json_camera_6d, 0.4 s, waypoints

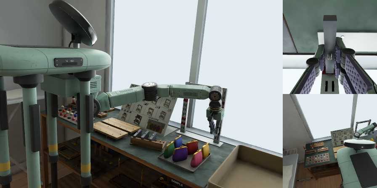R 429 212 1260, 14 88 46, -79 -18 59, 13. Base. Camera 1354, 6 -97 -23
{"arm": {"position": [0.429, 0.212, 1.260], "rotation": [-0.601, 0.446, -0.664, -0.787, -0.183, 0.589], "gripper": 0.013}, "base": [0.000, 0.000, 0.000]}

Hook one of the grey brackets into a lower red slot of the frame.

{"arm": {"position": [0.434, 0.211, 1.267], "rotation": [-0.600, 0.448, -0.663, -0.787, -0.183, 0.589], "gripper": 0.000}, "base": [0.000, 0.000, 0.000]}
